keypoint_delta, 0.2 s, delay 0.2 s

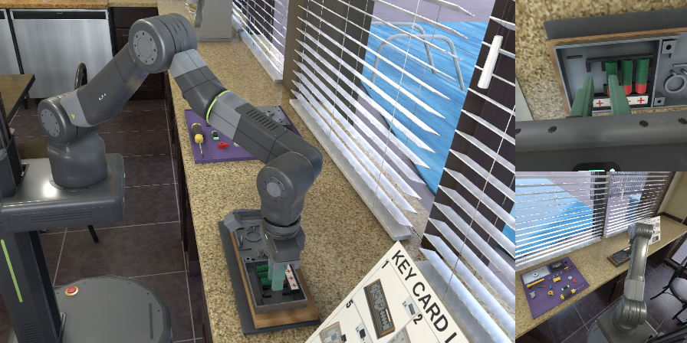R 65 610 626, 0 100 0, -22 0 98, 19. Base. Camera 1544, 3 51 86, 100 -5 0

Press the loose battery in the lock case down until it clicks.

R500513500499499505501499497 B500500500
